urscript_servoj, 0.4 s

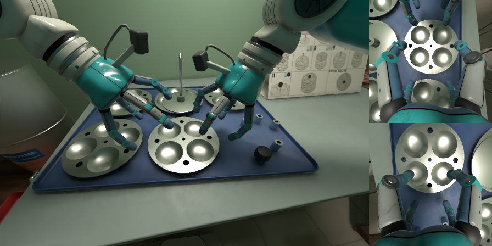R joints 45 41 -52 118 67 -82 119, 364 -98 70, 1 36 -93, 70 -66 -25, 84, tips 0 -49 123, 49 0 123, 0 49 123, -49 0 123. L joints 57 46 -67 118 -106 56 -56, 363 41 91, 1 -57 -82, -72 -58 39, 114, tips 0 64 123, 64 0 123, 0 -64 123, -64 0 124. Torso joints 487. Base. Head -6 42. Camera 160 -9 257, 74 -8 -67, -10 -99 0
servoj([0.7815, 0.7182, -0.9133, 2.0638, 1.1755, -1.4317, 2.0739]) # right
rq_move(84) # right
set_thumb([0.000, -0.049, 0.123]) # right
set_index([0.049, 0.000, 0.123]) # right
set_middle([0.000, 0.049, 0.123]) # right
set_ring([-0.049, 0.000, 0.123]) # right
servoj([0.9925, 0.7945, -1.1751, 2.0601, -1.8544, 0.9792, -0.9861]) # left
rq_move(24) # left
set_thumb([0.000, 0.064, 0.123]) # left
set_index([0.064, 0.000, 0.123]) # left
set_middle([0.000, -0.064, 0.123]) # left
set_ring([-0.064, 0.000, 0.124]) # left
set_torso([0.487])
set_base([0.000, 0.000, 0.0000])
set_head([-0.1044, 0.7342])

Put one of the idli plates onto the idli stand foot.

servoj([0.7790, 0.7016, -0.9303, 2.0579, 1.1546, -1.4331, 2.0841]) # right
servoj([0.9658, 0.7532, -1.1947, 2.0384, -1.8798, 0.9504, -0.9974]) # left
rq_move(23) # left
set_index([0.063, 0.000, 0.123]) # left
set_base([0.000, 0.000, 0.0004])
